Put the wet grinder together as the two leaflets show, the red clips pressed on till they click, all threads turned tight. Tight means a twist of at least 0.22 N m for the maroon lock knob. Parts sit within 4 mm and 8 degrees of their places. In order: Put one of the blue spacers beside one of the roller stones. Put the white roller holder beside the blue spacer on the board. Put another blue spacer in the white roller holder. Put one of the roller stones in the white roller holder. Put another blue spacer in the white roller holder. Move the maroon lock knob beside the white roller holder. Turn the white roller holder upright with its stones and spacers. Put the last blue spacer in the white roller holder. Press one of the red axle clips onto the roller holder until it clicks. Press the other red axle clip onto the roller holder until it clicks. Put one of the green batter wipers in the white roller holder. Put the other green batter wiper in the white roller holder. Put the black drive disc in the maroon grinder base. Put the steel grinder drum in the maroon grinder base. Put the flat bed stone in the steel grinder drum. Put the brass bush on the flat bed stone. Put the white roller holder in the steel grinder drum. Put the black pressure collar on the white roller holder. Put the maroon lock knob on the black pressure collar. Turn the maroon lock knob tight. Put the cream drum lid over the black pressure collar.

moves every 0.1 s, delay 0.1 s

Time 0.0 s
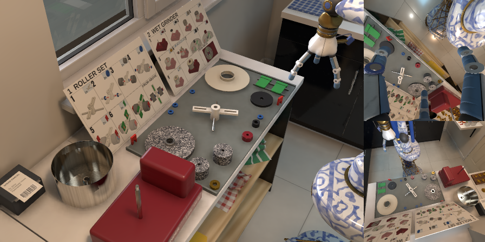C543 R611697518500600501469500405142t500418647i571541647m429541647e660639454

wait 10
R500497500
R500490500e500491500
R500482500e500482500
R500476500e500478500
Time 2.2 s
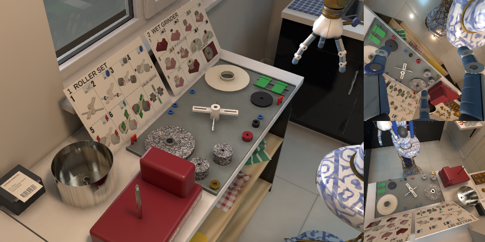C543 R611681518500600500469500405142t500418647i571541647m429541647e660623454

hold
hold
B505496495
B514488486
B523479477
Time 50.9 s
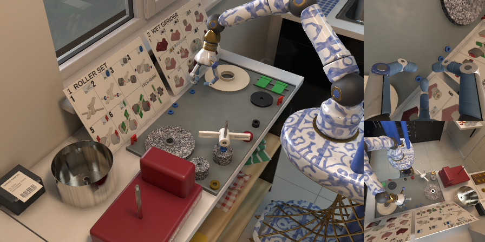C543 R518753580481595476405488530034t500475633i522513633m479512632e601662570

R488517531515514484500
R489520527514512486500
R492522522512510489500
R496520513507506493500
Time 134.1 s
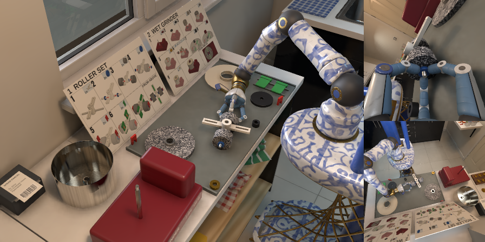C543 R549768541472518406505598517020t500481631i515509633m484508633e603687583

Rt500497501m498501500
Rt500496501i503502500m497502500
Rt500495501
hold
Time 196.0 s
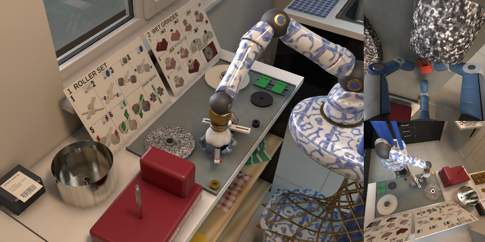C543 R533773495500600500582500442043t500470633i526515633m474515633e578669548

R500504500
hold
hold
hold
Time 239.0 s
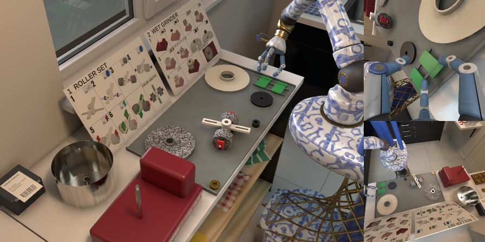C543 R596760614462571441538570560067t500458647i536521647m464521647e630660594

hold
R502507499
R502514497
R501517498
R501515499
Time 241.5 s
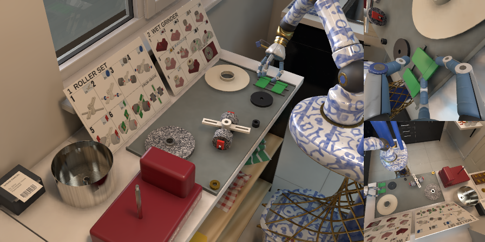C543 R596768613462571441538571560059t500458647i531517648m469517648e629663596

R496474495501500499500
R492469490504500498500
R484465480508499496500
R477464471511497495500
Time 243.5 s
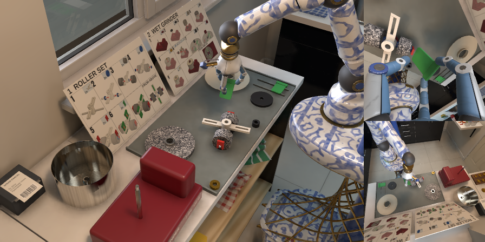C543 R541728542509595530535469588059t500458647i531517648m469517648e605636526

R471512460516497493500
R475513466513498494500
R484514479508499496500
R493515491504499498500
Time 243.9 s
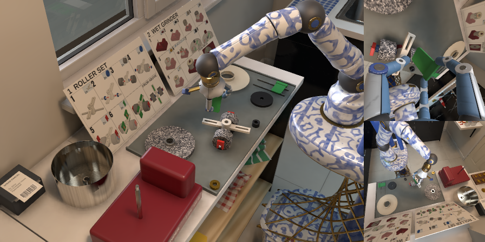C543 R530732528517586548528449581059t500458647i531517648m469517648e592647516

R499510499
R500505500
R500502500
hold
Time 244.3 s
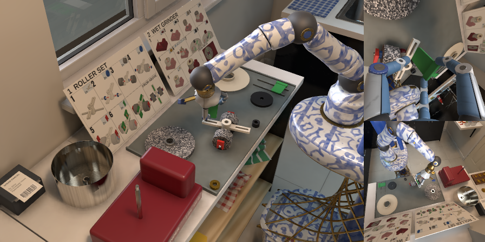C543 R528737526518584551527446580059t500458647i531517648m469517648e588652513

R501500501
hold
hold
hold
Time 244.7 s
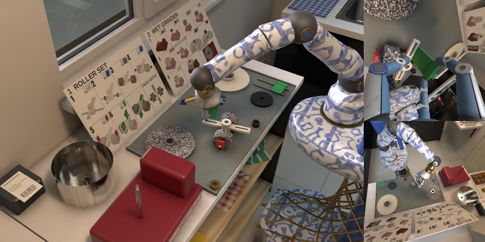C543 R528737526518584551527446580059t500458647i531517648m469517648e588652513

R501503501499500500500
R501506502
R501507502
R500507500499499501500
R500504500
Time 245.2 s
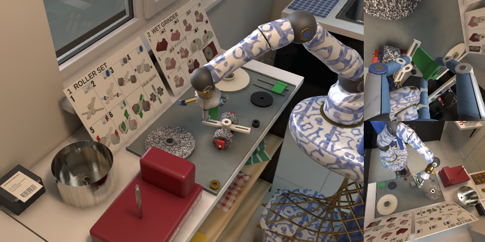C543 R528740526518585550527447580059t500458647i531517648m469517648e588652514

R500501500500500500500
hold
hold
R501500500
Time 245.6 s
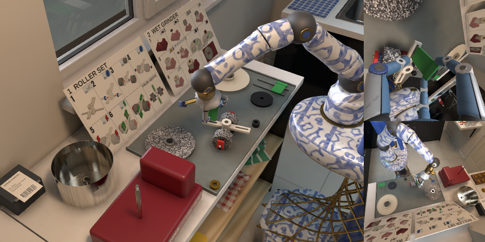C543 R528740526517585550527447581059t500458647i531517648m469517648e588652514

R501502500
R500504500
R500505501
R501504502
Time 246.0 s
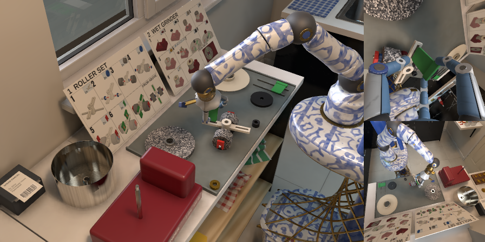C543 R528741526517585550527447581059t500458647i531517648m469517648e587653513

R501504501502500499500
R500504499504500499500
R499504497505500498500
R499503496506500498500
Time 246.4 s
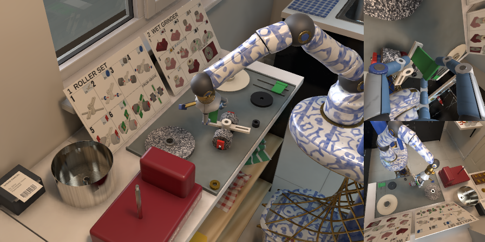C543 R528743526518583553526444579059t500458647i531517648m469517648e586655512

R499503495507500498500
R498503495507500498500
R498503495507500498500
R499503496506500498500
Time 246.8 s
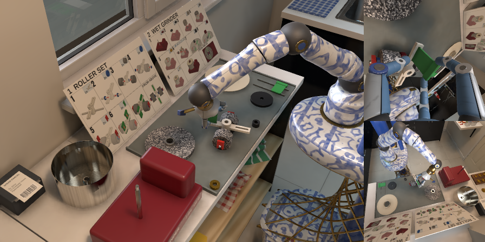C543 R528744525521577560524437573059t500458647i531517648m469517648e584659508

R500504497505499498500
R500505498503499499500
R500505499
R500503500
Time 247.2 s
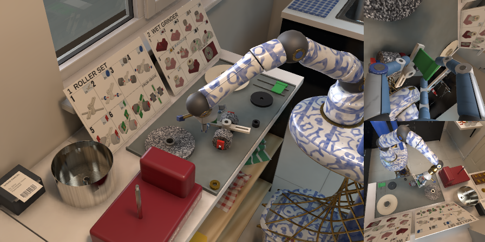C543 R528746524522572565522431569059t500458647i531517648m469517648e582663505

hold
hold
R500500500
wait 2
R500504500
R500509500
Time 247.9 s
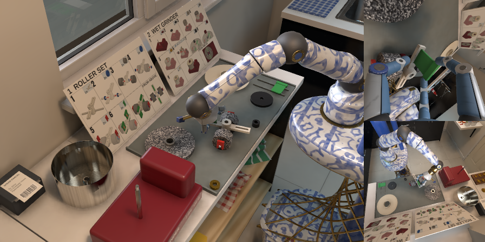C543 R527747523522572565522431569059t500458647i531517648m469517648e581664504

R500513500
R501514500
R501515500
R500516500
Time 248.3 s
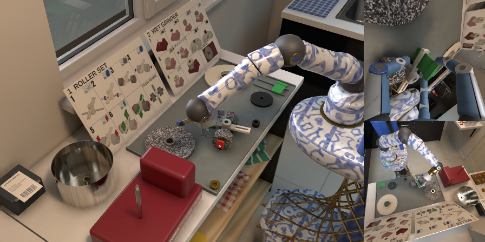C543 R528753523522572565522431569059t500458647i531517648m469517648e580667504

R500513500
R500509501
R500505501
R500501500
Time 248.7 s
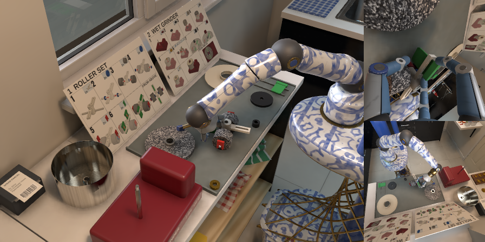C543 R527758524522572565522431569059t500458647i531517648m469517648e579670503

hold
hold
Ri497499499m503500499
Ri499500500m501500500
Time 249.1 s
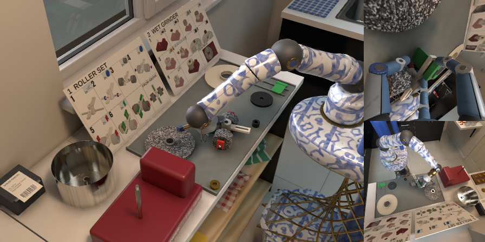C543 R527758523522572565522431569059t500458647i532517648m469517648e579670503

Rt500499500i500501500m500501500
Rt500498500i500501500m500501500
Rt500497500i501501500m499501500
Rt500497500i501501500m498501500
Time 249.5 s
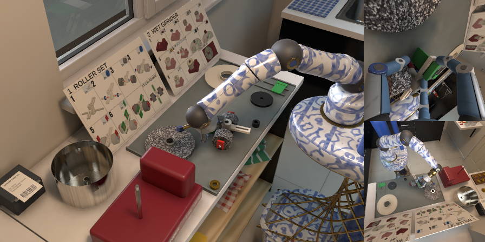C543 R527758523522572565522431569062t500457647i533517648m467517648e579670503

Ri502502500m497502500
Rt500499500
Rt500502500
Rt500503500m498502500
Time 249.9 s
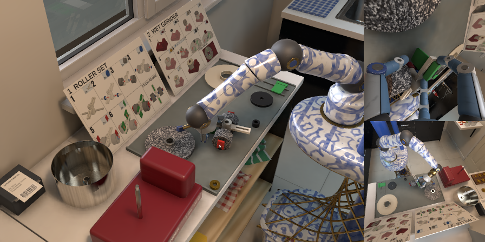C543 R527758523522572565522431569066t500455647i535519648m466518648e579670503

Rm498502500
hold
Rm498501500
hold
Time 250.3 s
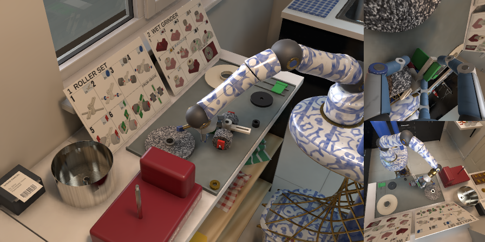C543 R527758523522572565522431569066t500457647i535519648m465519648e579670503

Rm498501500
hold
hold
hold
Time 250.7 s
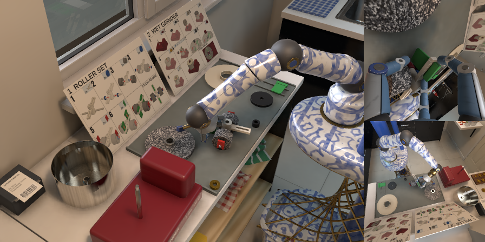C543 R527758523522572565522431569066t500457647i535519648m465519647e579670503

hold
R499494496t500501500
R497486491m499500500
R496475488m499500500
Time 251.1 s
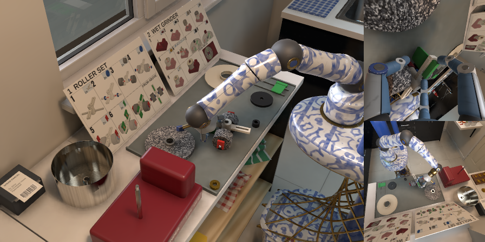C543 R527756522522572565522431569066t500458647i535519648m464520648e579670503

R498467489i502502500m498501500e505489502
R507465502496501502500i502502499m499501499
R518469518491502504500i501501499m500501499
R529480531486503506500
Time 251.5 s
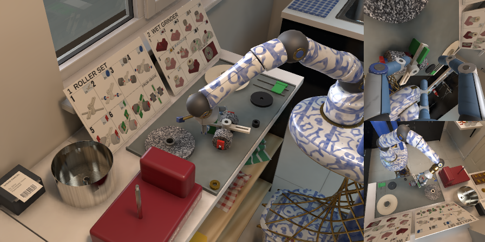C543 R528743521521575562524434571068t500458647i537520647m463520647e582663505

R536491537483503508500
R540497539482503509500
R541498540482503509500
R540499540482504508500
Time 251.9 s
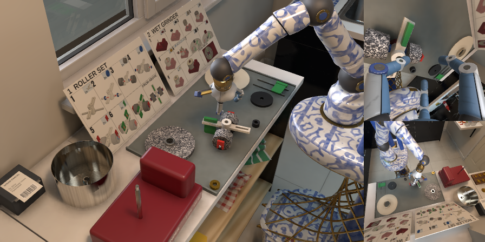C543 R544740536512590541534457584068t500458647i536520647m464521647e599641519

R540499540481504508500
R540499541481503508500
R540499541482503509500
R540500541482503509500
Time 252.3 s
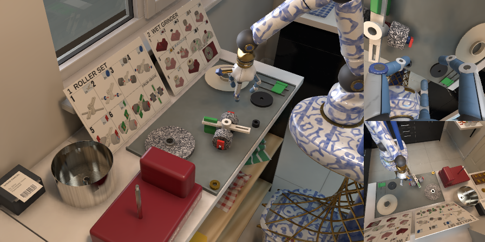C543 R560740553501599515541486590068t500458647i536520647m464521647e619629532

R540500540482503508500
R540501541482503508500
R539501541482502508500
R540501541482502509500
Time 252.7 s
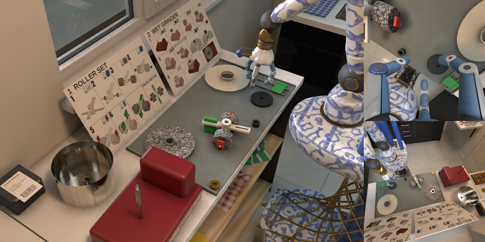C543 R577741569488599488545516588068t500458647i536520647m464521647e632625539

R540501540482502509500
R540502540482502509500
R539502540482502508500
R540502540482503508500
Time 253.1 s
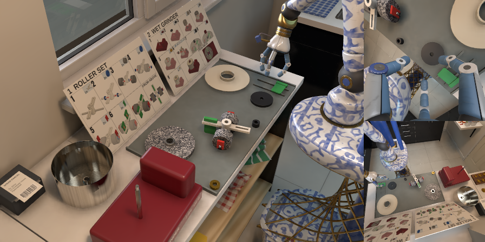C543 R596741587473588461544548576068t500458647i536520647m464521647e634630558

R540505539482503508500
R536514535484502508500
R529524529487501507500
R517534516492501503500
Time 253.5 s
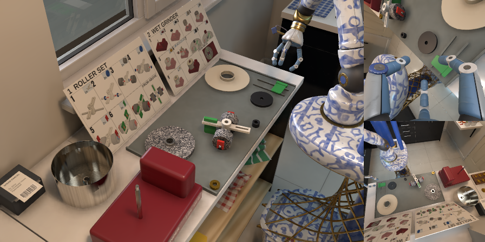C543 R609744601463574444540567563068t500458647i536520647m464521647e635639576

R506539504
R500531499
R499520499501500500500
R500511500
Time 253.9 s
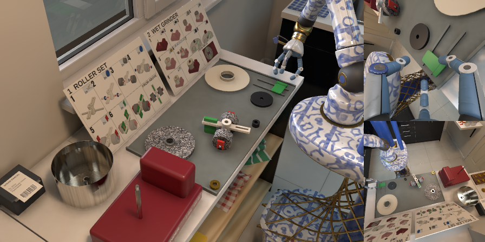C543 R612759603461570441539571559068t500458647i536520647m464521647e635652590

R500505500
hold
hold
hold
R500500500
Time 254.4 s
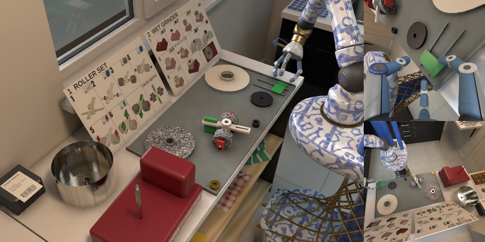C543 R612760603461571441539571559068t500458647i536520647m464521647e635653590

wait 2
R501507499
R501515498
R500518499
R500515500
